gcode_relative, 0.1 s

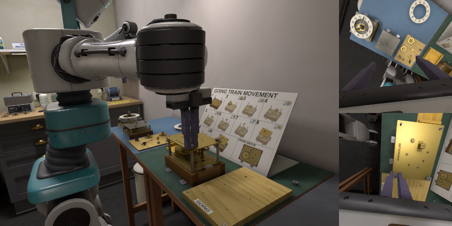R 321 -303 134, 0 0 -100, 100 -5 0, 14. L 353 239 317, 0 0 -100, 61 -79 0, 128. Base. Camera 1 -772 357, 46 86 -21, 87 -49 -7

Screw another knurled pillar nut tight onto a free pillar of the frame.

T1 G91 G1 X0.0 Y0.0 Z0.0 A0.0 B0.0 C-11.6 S0.0
